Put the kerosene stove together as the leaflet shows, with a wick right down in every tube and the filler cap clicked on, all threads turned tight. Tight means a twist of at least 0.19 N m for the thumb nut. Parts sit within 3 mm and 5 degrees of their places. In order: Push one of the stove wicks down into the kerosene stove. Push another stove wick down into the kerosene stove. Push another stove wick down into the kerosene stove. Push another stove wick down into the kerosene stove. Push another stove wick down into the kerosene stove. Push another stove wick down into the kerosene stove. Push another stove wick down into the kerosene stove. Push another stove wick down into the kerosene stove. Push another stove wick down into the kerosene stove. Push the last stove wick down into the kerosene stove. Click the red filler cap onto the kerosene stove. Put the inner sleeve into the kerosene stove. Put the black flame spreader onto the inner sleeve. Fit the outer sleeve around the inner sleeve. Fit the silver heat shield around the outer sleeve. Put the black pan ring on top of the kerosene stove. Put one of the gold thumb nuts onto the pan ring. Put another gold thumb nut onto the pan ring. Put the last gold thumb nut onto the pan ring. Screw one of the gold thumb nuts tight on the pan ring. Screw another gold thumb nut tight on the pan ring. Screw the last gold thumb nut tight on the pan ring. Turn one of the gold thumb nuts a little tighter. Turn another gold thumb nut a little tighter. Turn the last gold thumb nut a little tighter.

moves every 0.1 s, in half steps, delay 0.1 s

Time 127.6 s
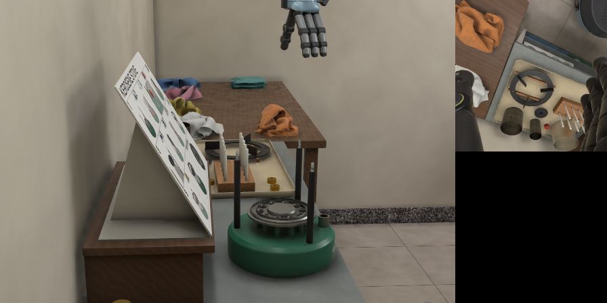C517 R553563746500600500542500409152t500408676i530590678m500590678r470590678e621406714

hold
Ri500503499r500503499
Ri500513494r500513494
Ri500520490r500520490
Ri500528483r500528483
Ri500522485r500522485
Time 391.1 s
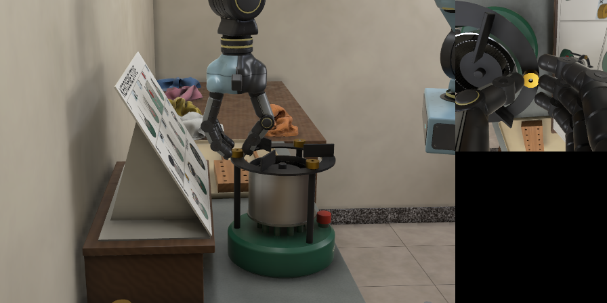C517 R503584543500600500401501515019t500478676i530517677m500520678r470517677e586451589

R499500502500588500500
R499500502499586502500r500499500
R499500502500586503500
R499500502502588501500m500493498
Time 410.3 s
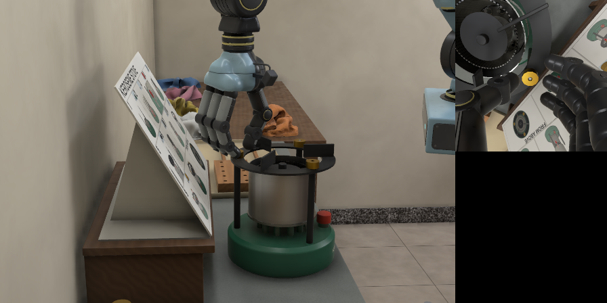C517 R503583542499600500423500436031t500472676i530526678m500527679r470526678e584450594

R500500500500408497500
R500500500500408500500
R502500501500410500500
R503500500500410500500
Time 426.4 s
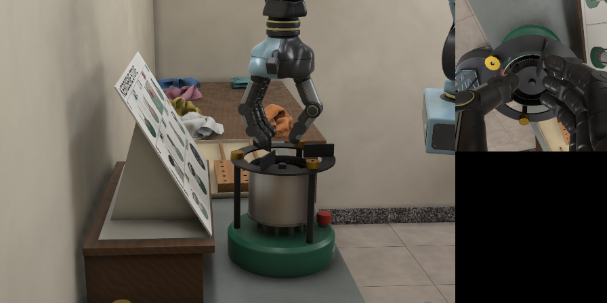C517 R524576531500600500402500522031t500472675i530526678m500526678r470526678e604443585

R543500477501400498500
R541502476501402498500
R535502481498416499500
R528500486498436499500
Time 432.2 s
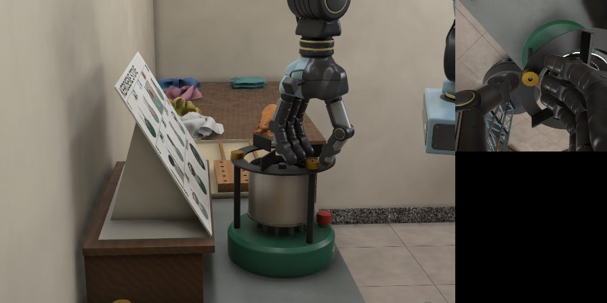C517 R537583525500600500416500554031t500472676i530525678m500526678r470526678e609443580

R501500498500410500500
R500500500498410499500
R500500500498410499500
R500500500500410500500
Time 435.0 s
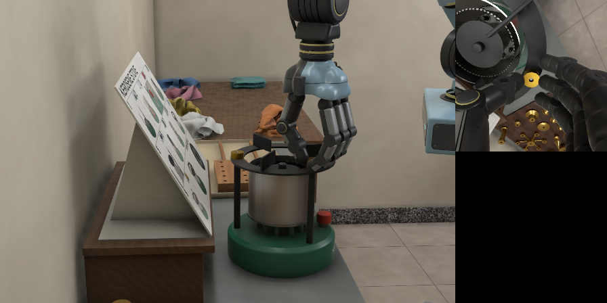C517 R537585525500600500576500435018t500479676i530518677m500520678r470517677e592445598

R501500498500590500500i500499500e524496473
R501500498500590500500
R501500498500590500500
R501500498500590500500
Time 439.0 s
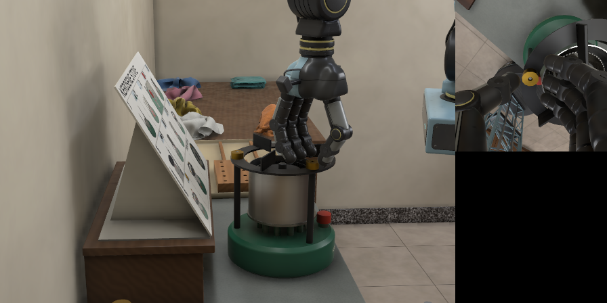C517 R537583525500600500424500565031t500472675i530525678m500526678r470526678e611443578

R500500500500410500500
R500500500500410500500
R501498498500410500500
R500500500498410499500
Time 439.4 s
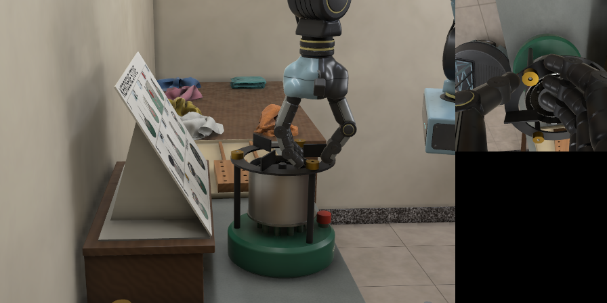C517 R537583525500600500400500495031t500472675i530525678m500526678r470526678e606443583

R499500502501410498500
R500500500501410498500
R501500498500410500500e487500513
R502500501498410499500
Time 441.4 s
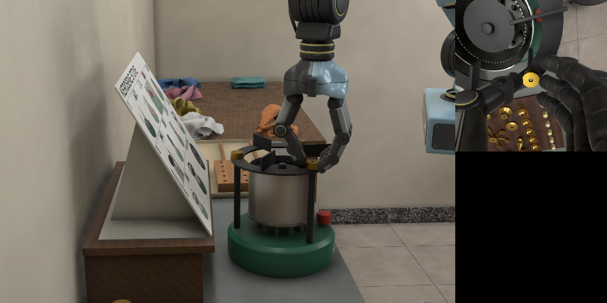C517 R537584525500600500597500477021t500477676i530519678m500521678r470518678e589445600

R500500500500538500500t500505498i500500499m500498499r500500499
R500500500500572500500t500509497i500499499m500497498r500499499
R501500498500588500500
R501500498500590500500i500498500m500496499r500498500e526494472
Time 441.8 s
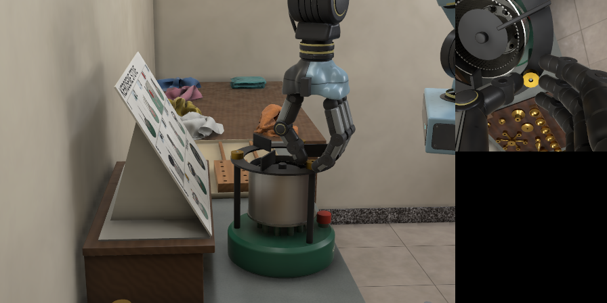C517 R537585525500600500587500451019t500478675i530518677m500520678r470517677e591445598

R501500498500590500500
R501500498502592501500
R500500500502592501500t500505499
R501500498500590500500t500502500i500501501m500498500r500501501
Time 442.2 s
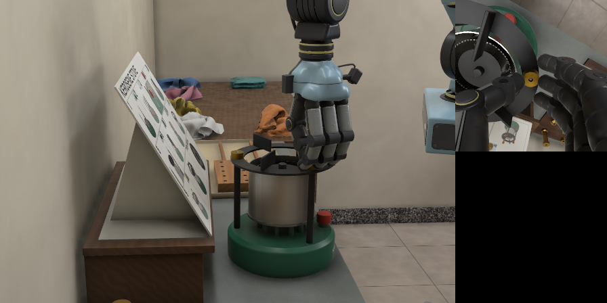C517 R537584525500600500538500407018t500479675i530517677m500520677r470516677e596444593

R501500498500590500500r500501500
R501502498500592500500i500501500
R501502498500592500500
R500500500499590502500
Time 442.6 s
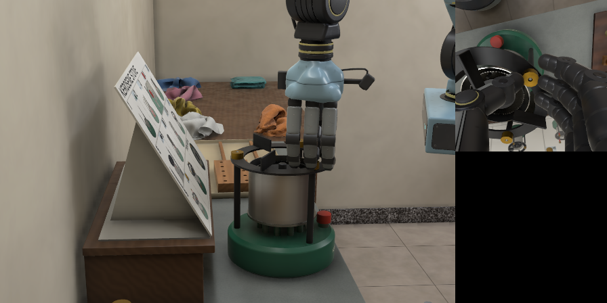C517 R537584525500600500471500404018t500478676i530518678m500519678r470516677e600443589

R500502500499590502500
R501502498500590500500
R501500498500592500500
R500500500500592500500
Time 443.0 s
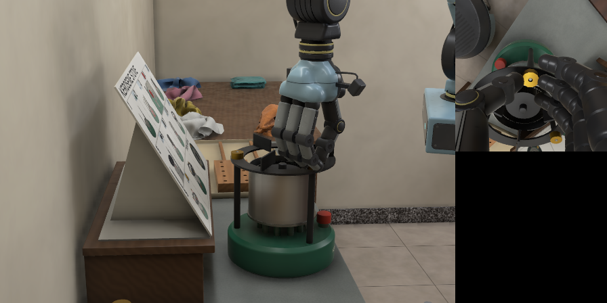C517 R537584525500600500418500443018t500478676i530518677m500519678r470516677e603443585

R500500500502590501500e522502474
R498502499502590501500t500504499
R500502500500590500500
R499500502499590502500
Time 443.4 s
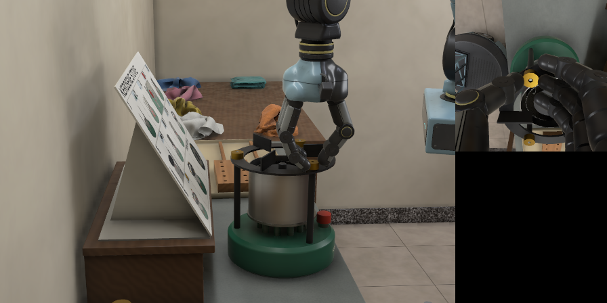C517 R537584525500600500400500507019t500478675i530518677m500520678r470516677e608444581

R499500502499592502500
R500502500502592501500
R499502502502590501500i500499500m500497499
R499500502500590500500
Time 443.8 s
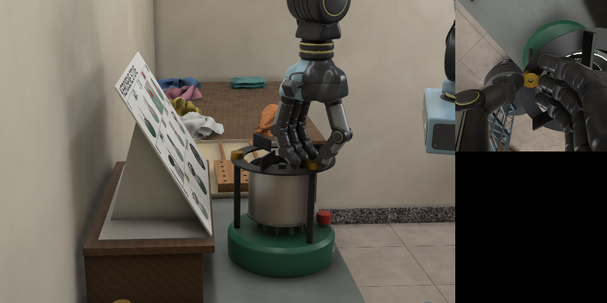C517 R537584525500600500427500568018t500479675i530518677m500520678r470516677e611444577

R500500503500590500500
R499502502502590501500r500499500e523506470
R500502500502590501500
R502500501500590500500
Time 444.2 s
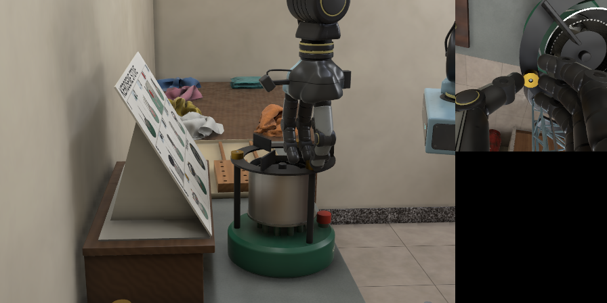C517 R537585525500600500486500599018t500479675i530517677m500520678r470516677e615445572

R502500501500590500500m500496499
R502500501502586501500m500497499
R500500500502558501500t500501500m500499500
R500496500500528500500t500499500m500501500r500501500
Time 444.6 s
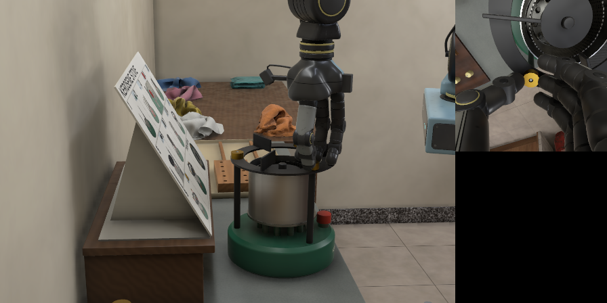C517 R537584525500600500550500587018t500479675i530517677m500520678r470516677e620446567

R502494501500504500500i500501500
R502492501500486500500t500499500i500502500m500501500r500502500
R500494500500454500500t500498500m500502500r500502500
R497496500500426500500t500495500i500506500m500504500r500507500
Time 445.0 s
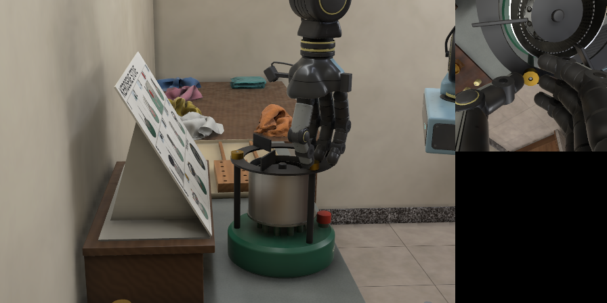C517 R537584525500600500556500583020t500478676i530517677m500521678r470517677e621446567

R499500502500412500500t500495500i500507501m500505500r500508501
R499500502500410500500t500496500r500507501
R500500500500410500500i500504501m500502500e483496519
R500500500498410499500
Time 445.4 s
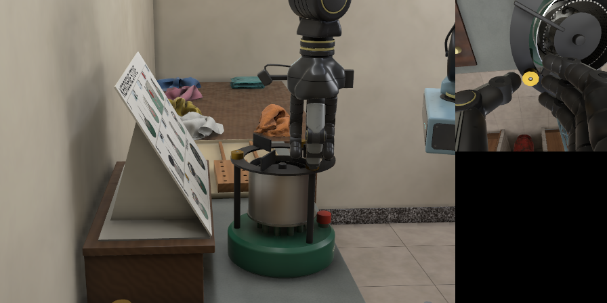C517 R537583525500600500499500600029t500473676i530524678m500526678r470524678e617445572

R500500500498410499500t500499500r500501500
R499498502500410500500
R500500500500410500500
R501500498500410500500
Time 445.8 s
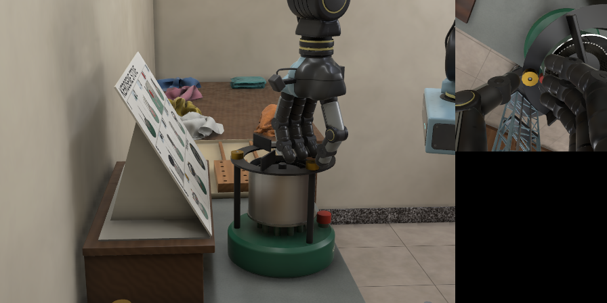C517 R537583525500600500437500578031t500472676i530526678m500526678r470526678e613444576

R500500500500410500500
R500498500501410498500
R500498500500410497500
R500500500498410499500e486500515
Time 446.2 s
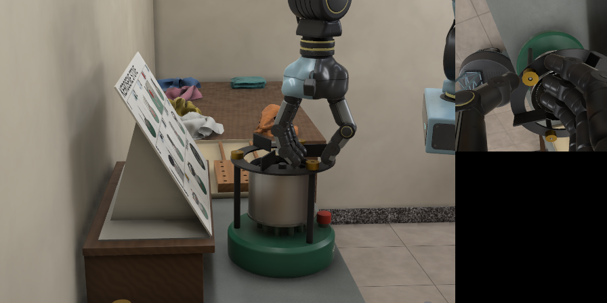C517 R537583525500600500402500521031t500472676i530526678m500526678r470526678e609443581

R499500502500410500500
R503500500500410500500
R500500500500410500500
R500500500498410499500
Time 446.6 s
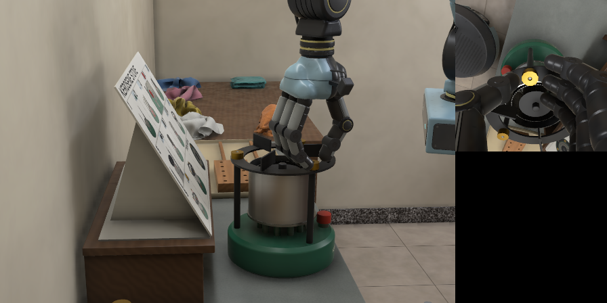C517 R537583524500600500411500455031t500472676i530526678m500526678r470526678e606443584

R501500498498410499500
R500500500500410500500
R502500501500412500500
R502500501501410498500
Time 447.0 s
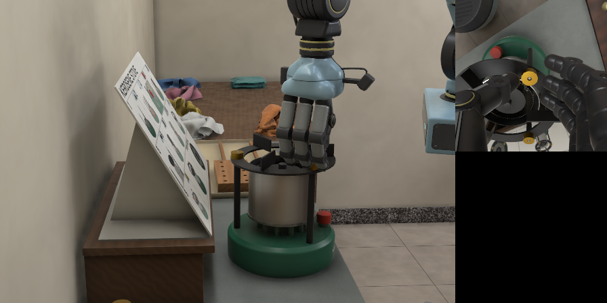C517 R537583524500600500458500409031t500472676i530526678m500526678r470526678e602443589

R502500501501410498500
R500500500500410500500
R502498501500410500500e488502516
R502500501500410500500
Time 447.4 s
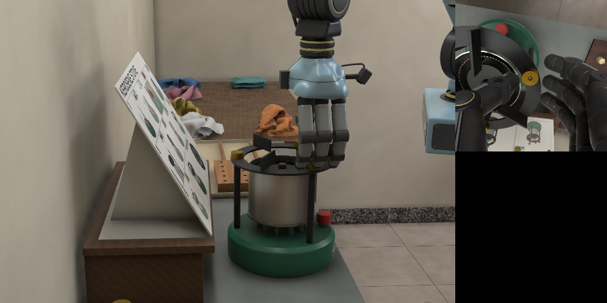C517 R537583524500600500524500403031t500472676i530526678m500526678r470526678e597443593

R500504500498410499500
R499506502498410499500t500501500i500498500m500498500r500499500
R499506502500410500500t500505500i500495500m500495500r500495500
R503506500500418500500i500495500m500495500
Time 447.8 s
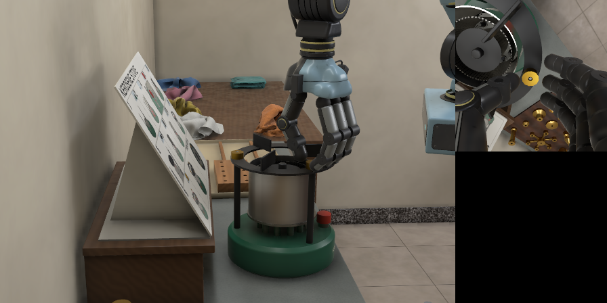C517 R537584525500600500580500440031t500472676i530525678m500526678r470526678e593444597

R502504501500448500500t500505500i500495500m500495500r500495500
Rt500505500i500495500m500495500r500495500
Rt500501500i500499500m500499500r500501500
Rt500503499i500499499m500498499r500500499
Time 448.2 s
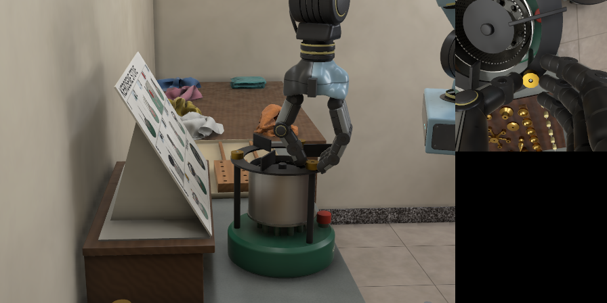C517 R537585525500600500597500476021t500477676i530519678m500521678r470520678e590445600

R500500500500506500500t500507497i500498499m500497498r500499499
R500500500500538500500t500508497m500496498r500497499
R501500498500572500500t500508497i500497499m500495498r500496499
R501500498500588500500e525494474
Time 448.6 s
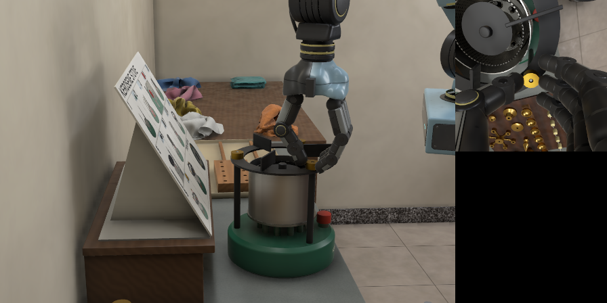C517 R537585525500600500593500464019t500479675i530517677m500521678r470519677e591445599

R501500498500590500500m500495499r500498500
R501500498500592500500
R501500498500592500500m500495499
R501500498500590500500i500499500
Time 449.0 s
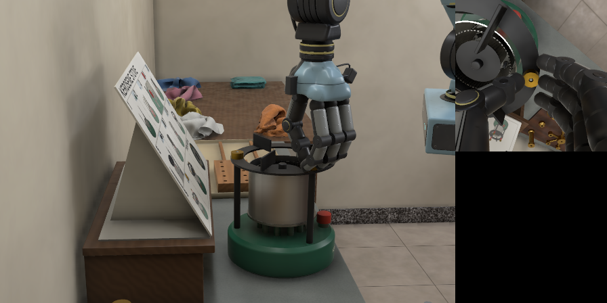C517 R537585525500600500552500414018t500479675i530516677m500520678r470516677e596444594

R501500498500590500500
R501500498500592500500
R501500498500592500500t500507498
R501500498500590500500m500495499
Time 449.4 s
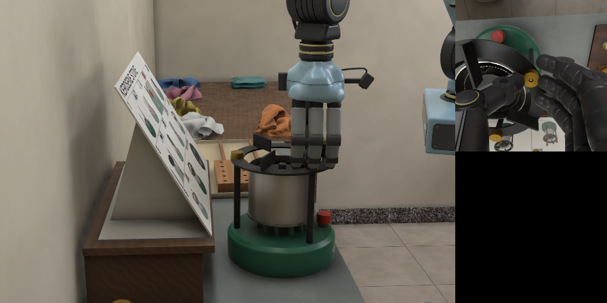C517 R537585525500600500478500402017t500479675i530515677m500520678r470516677e600444589

R500500500502590501500
R498500499502592501500m500494498
R500500497500592500500r500499500e522500474
R498500499499590502500
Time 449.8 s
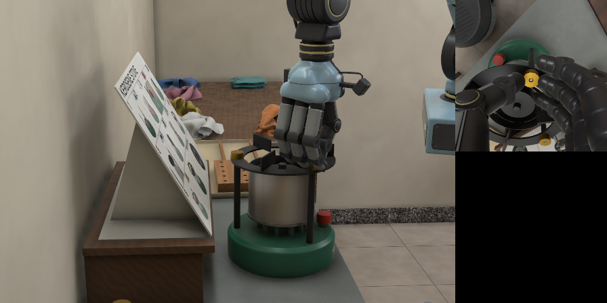C517 R537585525500600500428500431017t500479675i530515677m500520678r470516677e603443586

R500500500499590502500t500504499i500501500m500496499r500501500
R500500500500592500500t500503499
R498500499500592500500i500501501
R498500499502590501500
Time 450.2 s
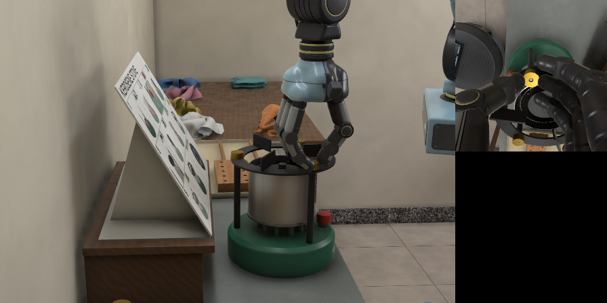C517 R537585525501600500400500492017t500479675i530515677m500520678r470516677e607443581

R499500502502590501500
R499502502502590501500
R500502500500590500500
R502502501499590502500
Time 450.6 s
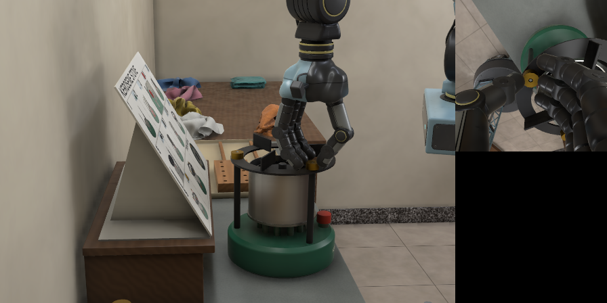C517 R537585525500600500417500556017t500479675i530516678m500519678r470517677e611444577

R500502503500590503500
R502500501502590501500e523506470
R500502500500592500500
R500500500500592500500
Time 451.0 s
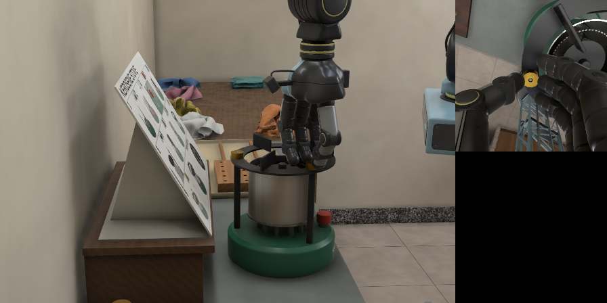C517 R537585525500600500470500595017t500479675i530516678m500519678r470517677e615445573

R502500501500590500500
R502502501502590501500
R500502500502584501500t500502500m500497499
R500500500500558500500t500501500m500499500
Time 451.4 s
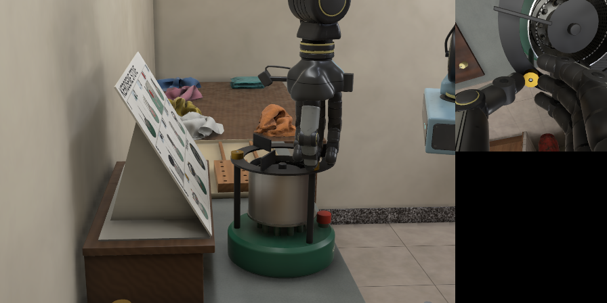C517 R537585525500600500537500593017t500479675i530516678m500519678r470517677e620446567

R502496501500528500500t500499500m500501500
R502494501500504500500i500501500r500501500
R500492500500486500500t500499500i500502500m500501500r500502500
R499494502500454500500t500498500m500502500
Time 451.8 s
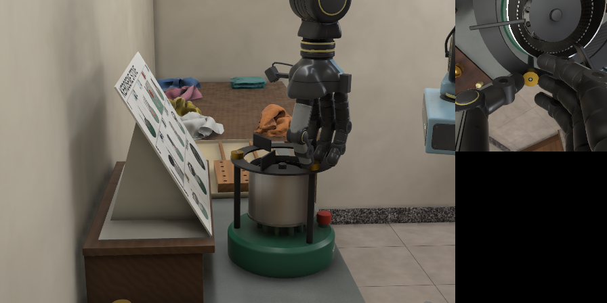C517 R537584525500600500561500580018t500478675i530516678m500520678r470517677e622447565

R499498502501426498500t500494500i500508500m500505500r500506501
R499500502501412498500i500508500m500505500r500507501
R500500500500410500500m500504500e484494521
R500500500500410500500t500498501r500504501
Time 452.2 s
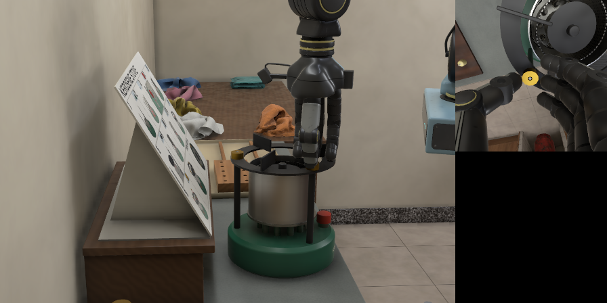C517 R537583525500600500518500598026t500474675i530522678m500524678r470522677e618445569

R500498500500410500500t500499501
R497498500498410499500i500501500
R499500502498410499500
R500500500498410499500
